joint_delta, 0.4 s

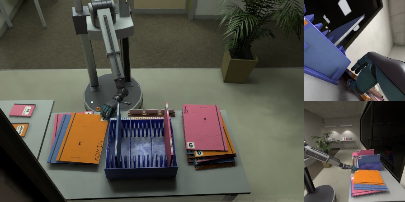R joints -6 51 157 56 59 -40, 731 -77 47, 65 -52 -56, 44 -34 83, 26, tips 15 27 122, 21 68 123, 4 68 123, -13 69 119, -28 72 108. Torso joints 713. Base. Camera 1728 -41 1359, -63 17 -76, 22 97 3

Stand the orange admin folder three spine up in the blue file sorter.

R520510514487481502499t500500500l500500500 B500500500
